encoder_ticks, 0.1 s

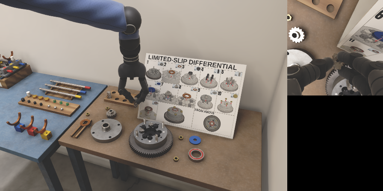R joints 116 5 117 91 60 25 -83, 709 -706 926, 1 1 -100, -23 -97 -1, 6, tips 0 -14 176, 15 13 178, -15 16 178. Torso joints 617. Base. Camera -131 -587 1524, 81 -15 -57, -22 -97 -6
3373,2107,3377,3082,2736,2330,1100,6,0,-14,176,15,13,178,-15,16,178,617,0,0,2048

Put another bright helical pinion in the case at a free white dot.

3398,2123,3353,3142,2716,2333,1151,0,0,-6,173,15,7,176,-15,10,175,617,0,0,2048
